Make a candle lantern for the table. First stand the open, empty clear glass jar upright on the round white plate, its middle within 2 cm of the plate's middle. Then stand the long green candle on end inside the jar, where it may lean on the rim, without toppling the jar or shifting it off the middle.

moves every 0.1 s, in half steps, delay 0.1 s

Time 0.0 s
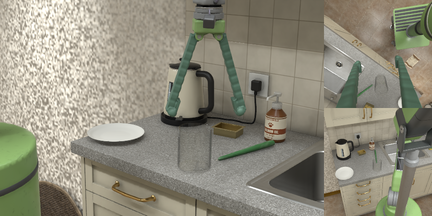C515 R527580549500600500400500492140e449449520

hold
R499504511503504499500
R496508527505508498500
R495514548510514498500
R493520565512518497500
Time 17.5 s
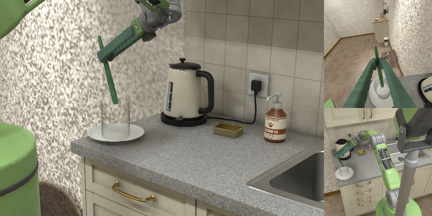C515 R452574685436555554565501576012e452488572

R499582502
R499570502
R500552500
R500538500
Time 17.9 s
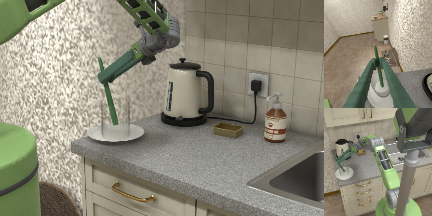C515 R451592685436555554565501576012e454496576

R500524500
R500516500
hold
hold
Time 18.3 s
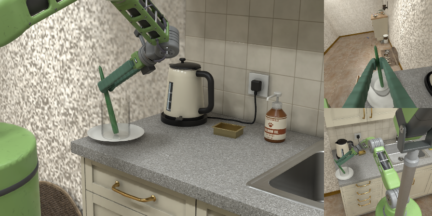C515 R451596685437555554565501576012e454499576

R500502500500500500518
hold
hold
hold
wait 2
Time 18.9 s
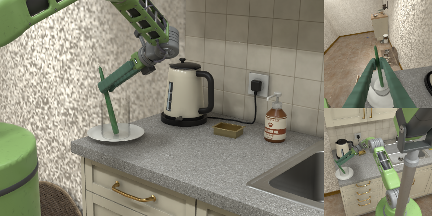C515 R451597685437555554565501576017e454499577

hold
hold
R500496500500500500540
R508486493
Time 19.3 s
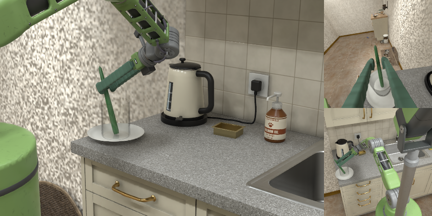C515 R451597685437555554565501576031e454499576

R518476484
R529462476
R534454470
R540446466
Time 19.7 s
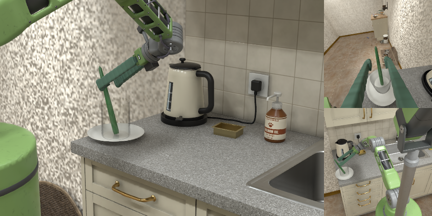C515 R456590681437555554566501575064e456493572

R545442462
R543444465
R537454469
R526466477
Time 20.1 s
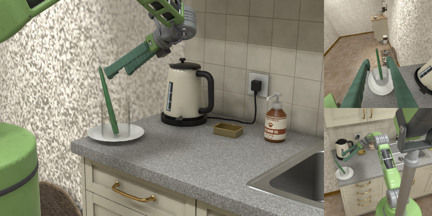C515 R465578673437555554566501575070e459487566

R518476484
R508486493
hold
hold
